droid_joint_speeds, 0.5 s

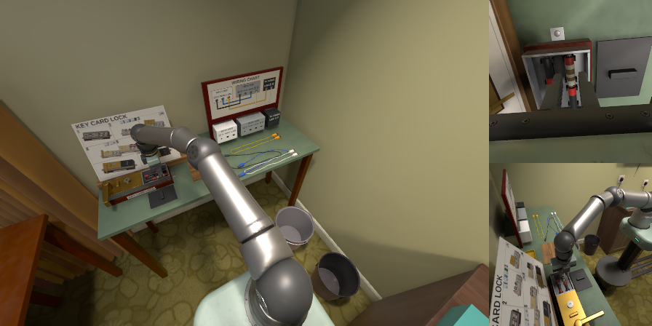R joints -1 73 45 45 -44 74 -58, 724 198 860, 0 0 -100, -100 0 0, 21. Torso joints 518. Camera 4 113 1531, 62 -33 -72, -47 -88 0

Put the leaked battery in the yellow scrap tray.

[-0.01, 0.04, -0.03, 0.01, -0.02, -0.06, 0.01, 0.81, 0.000]
